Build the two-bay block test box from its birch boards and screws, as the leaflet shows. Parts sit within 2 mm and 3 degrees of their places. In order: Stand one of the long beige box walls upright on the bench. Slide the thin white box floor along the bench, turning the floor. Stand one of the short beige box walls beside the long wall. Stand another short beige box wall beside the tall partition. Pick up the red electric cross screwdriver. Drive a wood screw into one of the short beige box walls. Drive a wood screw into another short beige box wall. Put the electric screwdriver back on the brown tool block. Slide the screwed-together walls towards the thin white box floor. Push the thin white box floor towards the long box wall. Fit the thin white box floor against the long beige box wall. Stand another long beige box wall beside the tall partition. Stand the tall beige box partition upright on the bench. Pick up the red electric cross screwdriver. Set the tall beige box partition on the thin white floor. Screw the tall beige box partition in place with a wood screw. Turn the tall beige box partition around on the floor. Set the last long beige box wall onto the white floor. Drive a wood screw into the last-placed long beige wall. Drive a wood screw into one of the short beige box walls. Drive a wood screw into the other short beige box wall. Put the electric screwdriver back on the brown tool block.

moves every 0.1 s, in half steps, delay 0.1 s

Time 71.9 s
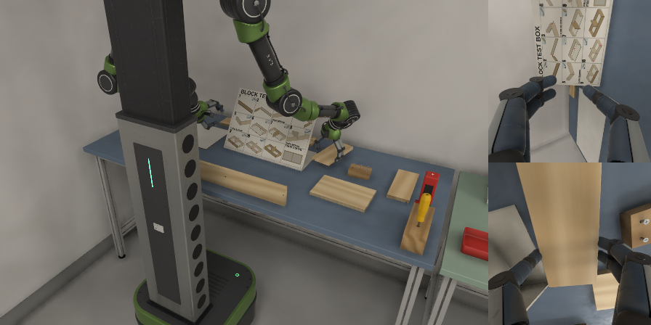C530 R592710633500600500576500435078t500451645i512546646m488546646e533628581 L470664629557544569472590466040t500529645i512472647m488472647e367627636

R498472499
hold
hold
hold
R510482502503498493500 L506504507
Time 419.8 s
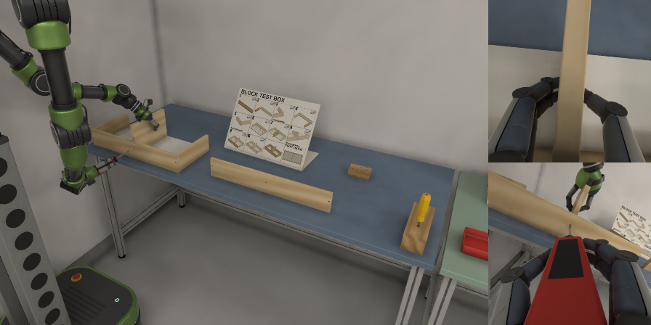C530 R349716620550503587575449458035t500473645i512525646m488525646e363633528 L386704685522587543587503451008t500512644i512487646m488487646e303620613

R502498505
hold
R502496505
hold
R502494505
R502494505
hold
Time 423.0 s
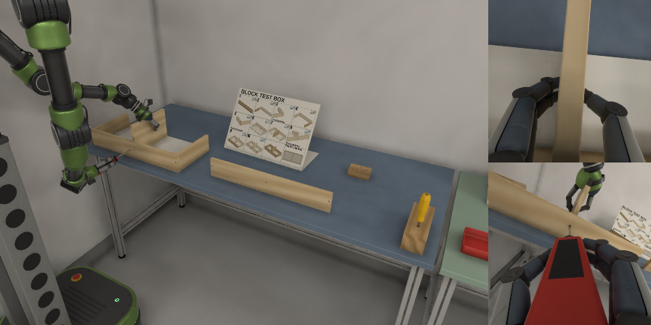C530 R350715621550503587576449459035t500473645i512525646m488525646e364633527 L386704685522587543587503451008t500512644i512487646m488487646e304620613

hold
hold
hold
hold
hold
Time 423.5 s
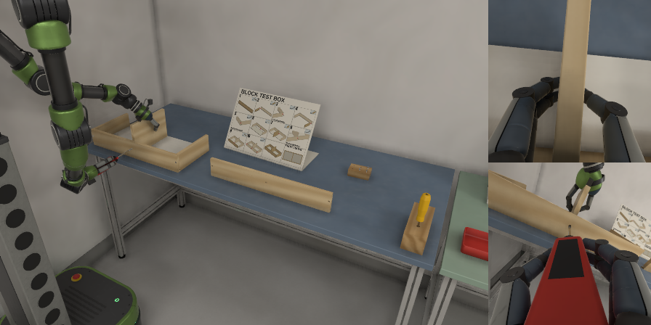C530 R350715621550503587576449459035t500473645i512525646m488525646e364633527 L386704685522587543587503451008t500512644i512487646m488487646e304620613

hold
hold
hold
hold
hold
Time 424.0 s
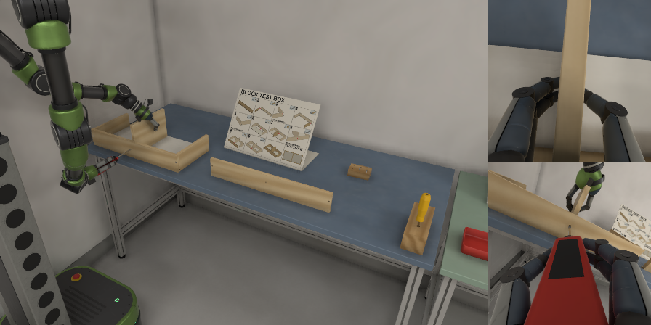C530 R350715621550503587576449459035t500473645i512525646m488525646e364633527 L386704685522587543587503451008t500512644i512487646m488487646e304620613

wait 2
R502496505 L495504491
L493504490502500496500t500467479m500532480
hold
R501494507 L492504490501502494500
R503494508
L490506489500502496500
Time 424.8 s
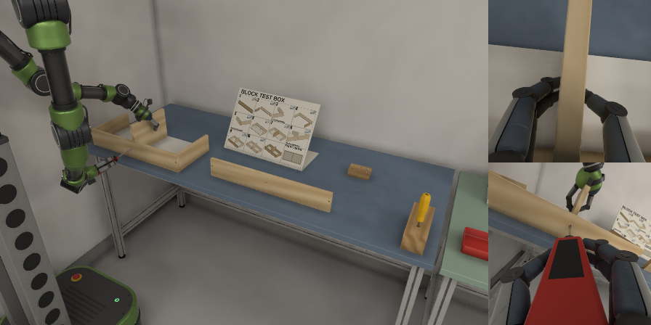C530 R350715621550504587576449459035t500473645i512525646m488525646e364633526 L386704685523587543587501451008t500513644i512487646m488487646e303620613

L492506488
R503494508 L492506488500500496500
R504494511
hold
hold
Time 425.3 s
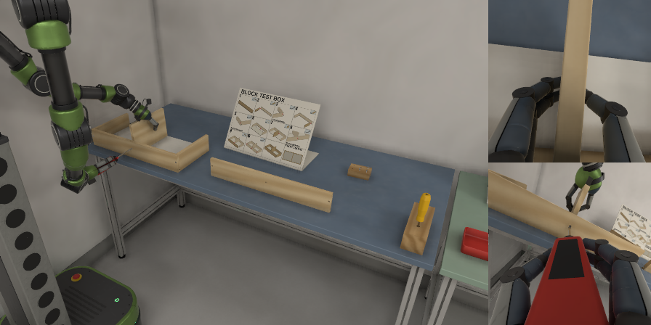C530 R350715621549504587576449459035t500473645i512525646m488525646e364633526 L386704685524587543587499451008t500513644i512487646m488487646e302620613

R504494511
hold
R504494511
R503494512
hold
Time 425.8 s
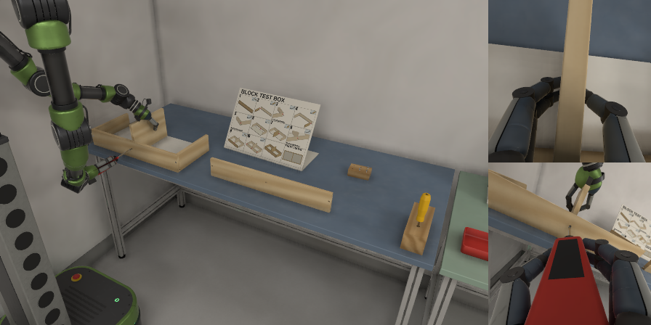C530 R350715621549504587576449459035t500473645i512525646m488525646e364633526 L386704685524587543587499451008t500513644i512487646m488487646e302620613

hold
R504494511
hold
hold
R504494511 L493508486
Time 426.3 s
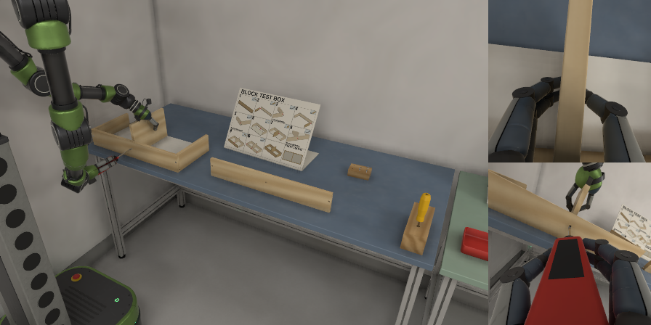C530 R350715621549504587576449459035t500473645i512525646m488525646e364633526 L386704685524587543587499451008t500513644i512487646m488487646e302620613

R503492512 L492510483
R505492513 L492512483
R505492513t500541478m500467487 L490514482
R504492515 L491516481t500464474i500530483m500530483
R504492515 L489518480
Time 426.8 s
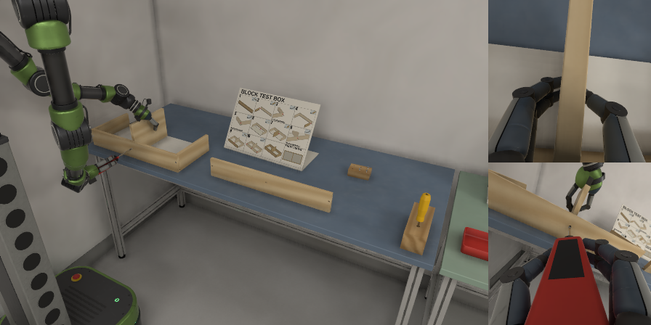C530 R350715622549504587576449459035t500474644i512525646m488526646e364633526 L386704685524587543587499452008t500512644i512487646m488487646e302620613

R504492515 L490520478
R506492516 L488520477
L488522477
L487522476
R503492517
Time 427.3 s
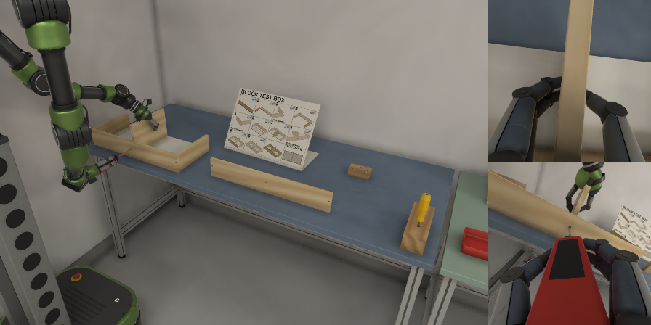C530 R351715622549504587575448459035t500474644i512525646m488526646e364633526 L386704685524587542588500452008t500512644i512487646m488487646e303620613

hold
R505492518
hold
hold
hold
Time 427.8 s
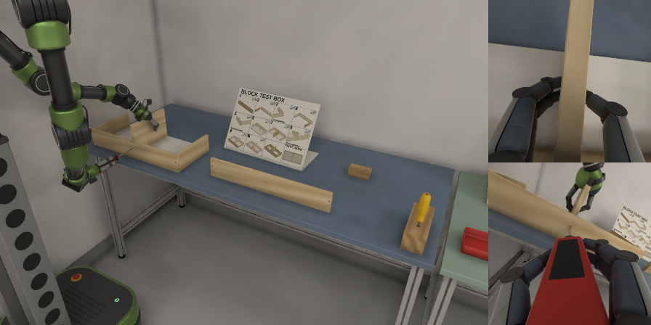C530 R351715622549504587575448459035t500474644i512525646m488526646e364633527 L386704685524587542588500452008t500512644i512487646m488487646e303620613

R505492518
hold
hold
R505492518
hold
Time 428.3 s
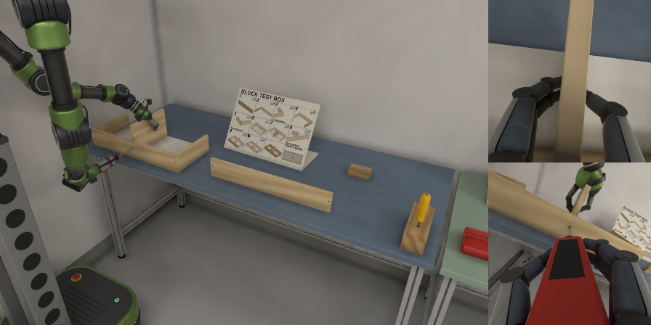C530 R351715623549504587575448459035t500474644i512525646m488526646e364633527 L386704685524587542588500452008t500512644i512487646m488487646e303620613

R505492518
hold
R505492518
hold
R505492518
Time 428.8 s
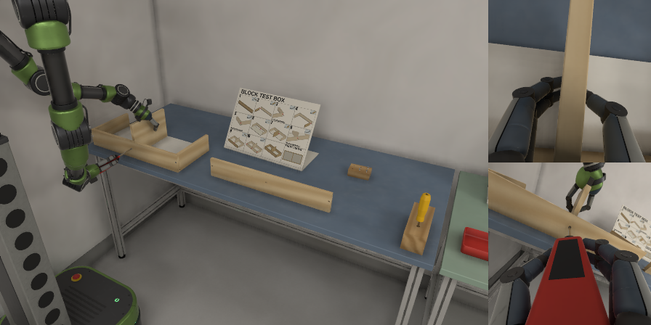C530 R351715623549504587575448459035t500474644i512525646m488526646e364633527 L386704685524587542588500452008t500512644i512487646m488487646e303620613

hold
R505492518
hold
R507492519
hold
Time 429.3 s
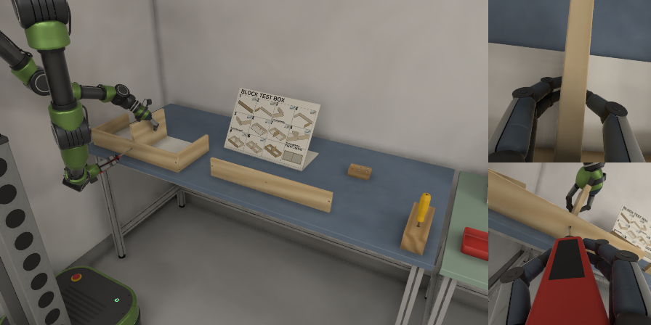C530 R351715623549504587575448459035t500474644i512525646m488526646e364633527 L386704685524587542588500452008t500512644i512487646m488487646e303620613

hold
hold
R504492520
hold
hold
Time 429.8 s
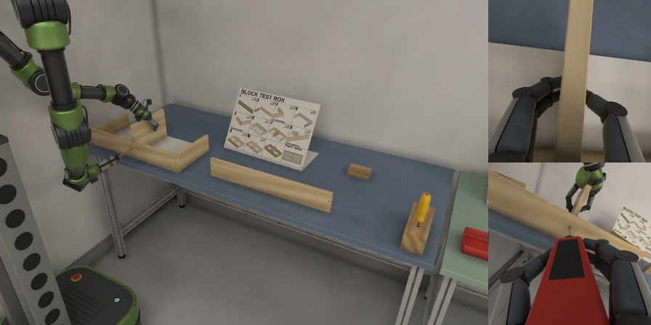C530 R351715623550504587575448459035t500474644i512525646m488526646e364633527 L386704685524587542588500452008t500512644i512487646m488487646e303620613

R504490520
L488522479
R504492520
R504492520503500503500
R504492520 L487522476
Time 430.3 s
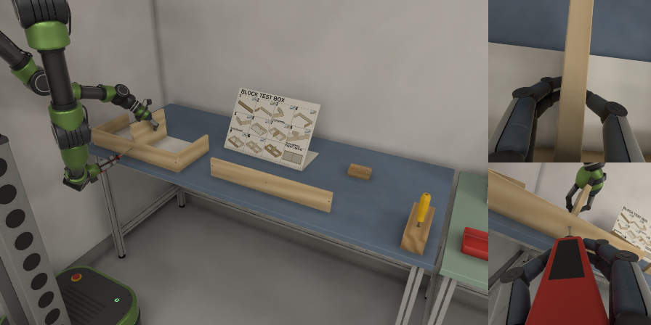C530 R351715623550504587575448459035t500474644i512525646m488526646e364633527 L386704685523587542588500452008t500512644i512487646m488487646e303620613

hold
R504492520
hold
R504490520
R505490522
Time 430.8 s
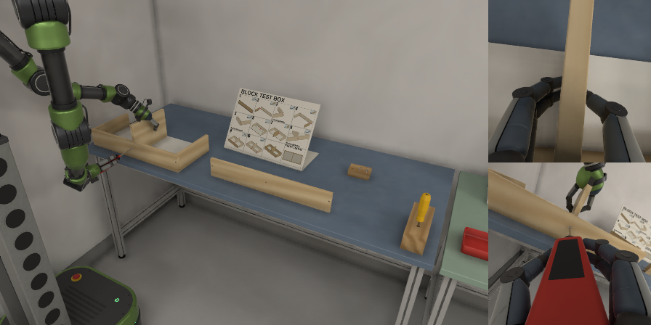C530 R351715624549503587575448459035t500474644i512525646m488526646e364633528 L386704685523587543588500452008t500512644i512487646m488487646e303620613

hold
hold
hold
R505492522
hold
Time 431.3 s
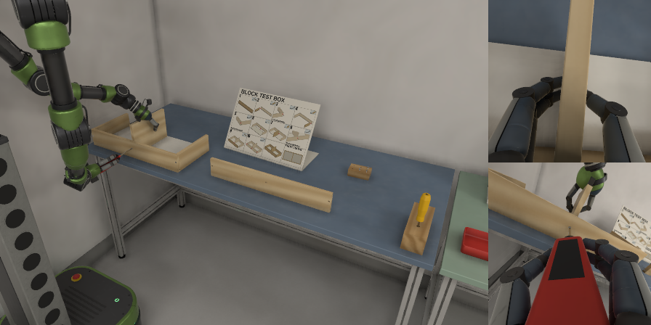C530 R352715624549504587575448460035t500474644i512525645m488526646e364633528 L386704685523587543588500452008t500512644i512487646m488487646e303620613

R506492525
hold
hold
R505490522
hold
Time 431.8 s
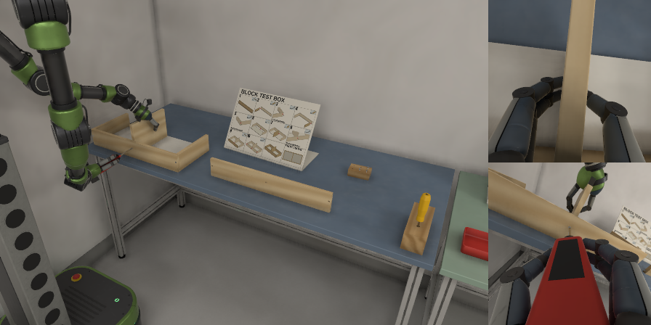C530 R352715624549503587575447460035t500474644i512525645m488526646e363633528 L386704685523587543588500452008t500512644i512487646m488487646e303620613

R505490522 L486522478
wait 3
R504490521 L484522477
R503488523
hold
hold
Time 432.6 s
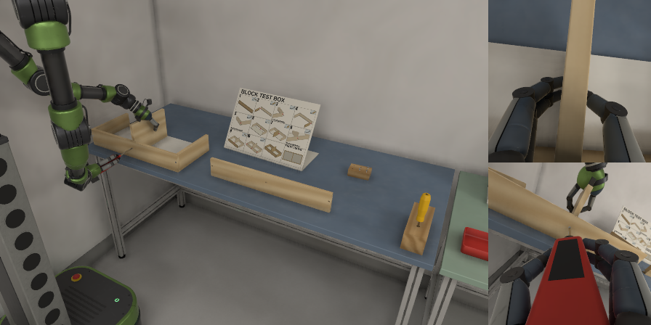C530 R352715624549503587575447460035t500474644i512525645m488526646e364633528 L386704685523587543588500452008t500512644i512487646m488487646e303620613

hold
hold
R505490524
L484522477
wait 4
L483520479
R505490522 L485520480
R504490520 L486516483501502498500
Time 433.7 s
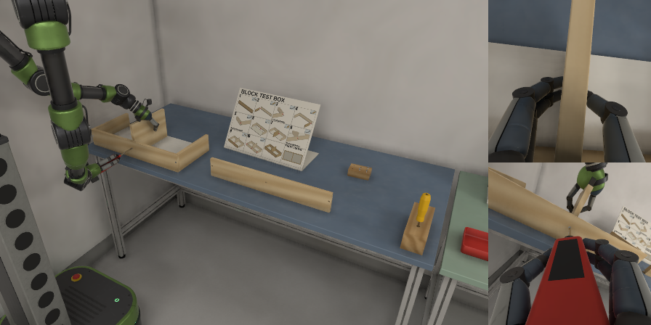C530 R352715624549503587575447460035t500474644i512525645m488526646e364633528 L386704685523587543588500452008t500512644i512487646m488487646e303620613

R503492517502502505500 L490514484
R502494514503500503500 L491510487
R501496512501500503500 L493506490501500498500
R502496510 L495504491
R499496506 L496502494
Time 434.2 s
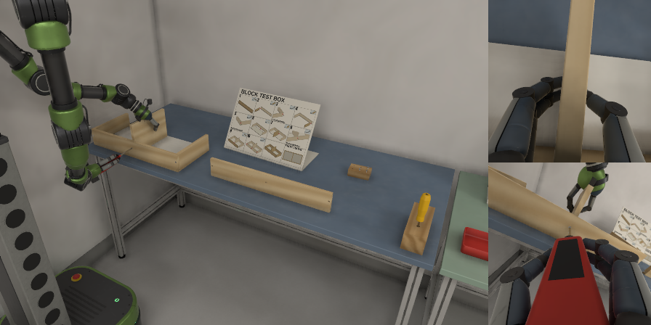C530 R352715624549503587574446460035t500474644i512525646m488526646e364633528 L386704685523588542588501452008t500512644i512487646m488487646e303620613

R499496502 L496500494501500498500
R496498498501500503500
R494498493
R491498485 Lt500471482i500523488m500524488
R485498476 Lt500489495i500508497m500509497
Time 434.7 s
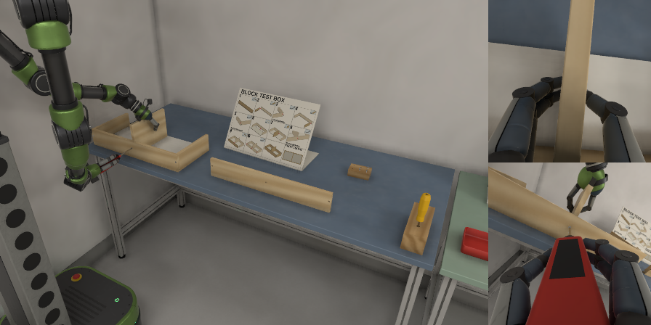C530 R351715624549503587575447460035t500474644i512526646m488526646e364633527 L386704685523588542588501452008t500512644i512487646m488487646e303620613

R481498465 Lt500501500i500499500m500499500
R476500461 Lt500502500i500498500m500498500
R476498461 L497500497t500503500i500497500m500497500
R478498466 Lt500503500i500496500m500497500
R485498471 Lt500510500i500491500m500491500
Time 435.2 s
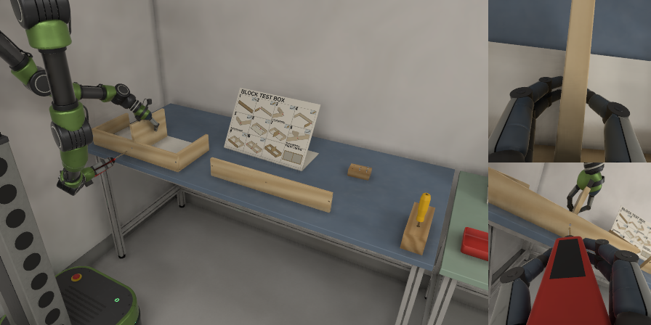C530 R347715616549503587575447460035t500474644i512526646m488526646e366633525 L386704685523588542588500452016t500517645i512484646m488483646e303620613

R491500481
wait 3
Lt500501500
hold
Li500499500
R498498499
R496500500
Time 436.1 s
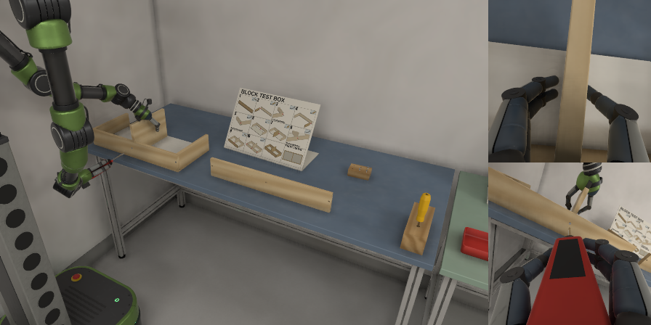C530 R346715614549503587575447460035t500474644i512526646m488526646e366633524 L386704685523588542588500452034t500526645i512475646m488475646e303620613

hold
hold
hold
R490498482 L497488492
R479498464 L492472488
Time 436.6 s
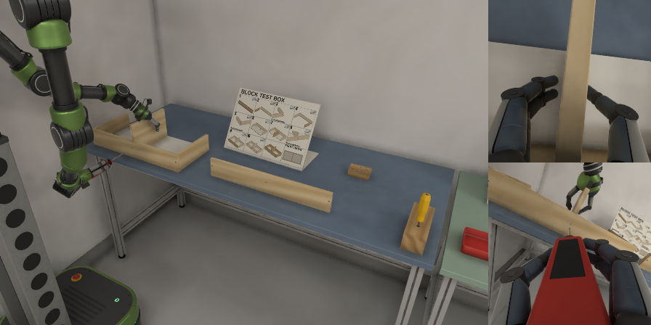C530 R345715613549503587575447460035t500474644i512526646m488526646e366633524 L386704685523588542588500452034t500526645i512475646m488475646e302621612

R468498444 L489448480
R461498432 L487428476
R462498434 L485410471
R466498443 L481400469
R479500464 L481396469
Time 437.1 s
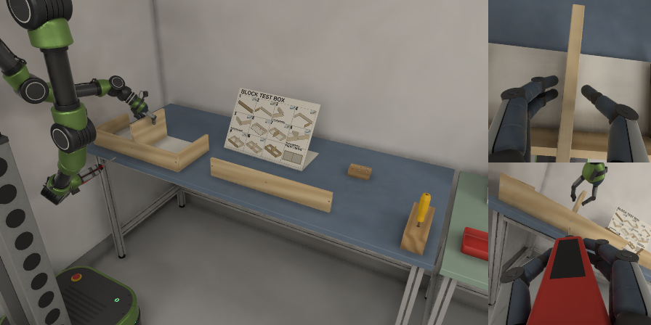C530 R338715601549503587575447460035t500474644i512526646m488526646e367633524 L383688680523587543588500452034t500526645i512475646m488475646e294626604

L482398472
L487412476
L490430482
L494458489
hold
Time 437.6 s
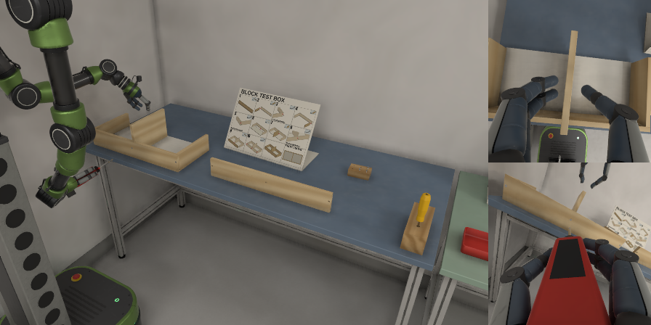C530 R337715599549503587575447460035t500474644i512526646m488526646e367633524 L380671675523587543588500452034t500526645i512475646m488475646e290628599

hold
L499498497
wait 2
B500497500
Ri500466486 B501490500
B503479500
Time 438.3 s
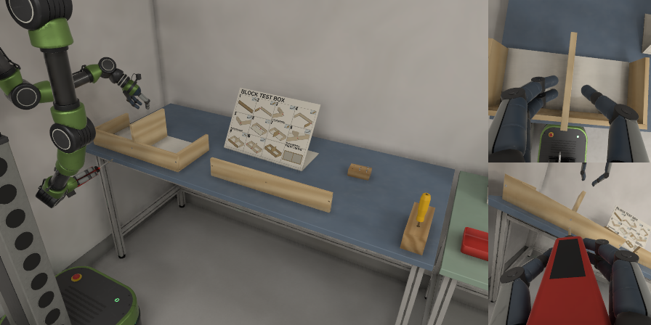C530 R337715598549503587575447460035t500474644i512526646m488526646e368633523 L381671675523587543588500452034t500526645i512475646m488475646e292628599

B504468500
B505458500
B506450500
B507443500
B507439500
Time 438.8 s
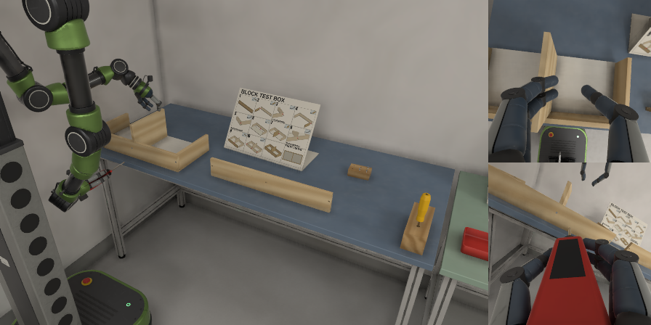C530 R357715590549503587575447460035t500474644i512526646m488526646e390633514 L401671667523587543588500452034t500526645i512475646m488475646e314628589

B508437500
B508437499
B507438499
B507442500
B506448500
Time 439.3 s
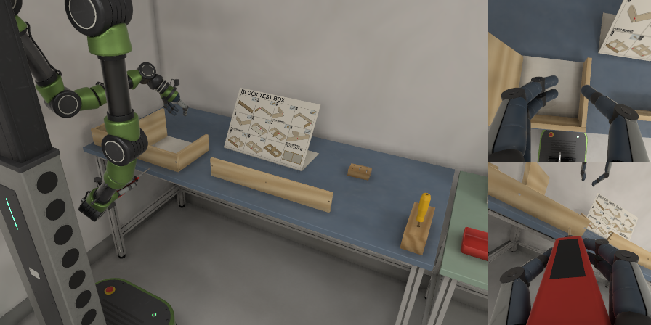C530 R389716577549503587575447460035t500474644i512526646m488526646e421633501 L432671653523587543588500452034t500526645i512475646m488475646e345628576

B505456500
B504465500
B503475500
B502486500
hold
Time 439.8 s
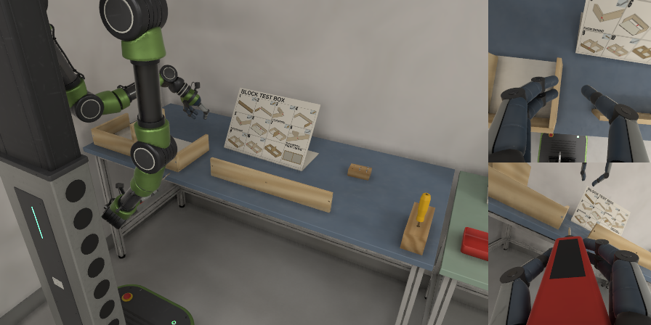C530 R407715569549503587575447460035t500474644i512526646m488526646e437633494 L451671645523587543588501452034t500526645i512475646m488475646e361628569

R496498500
hold
hold
hold
R520492496503508503500 L494502495509506504500i500499500m500499500
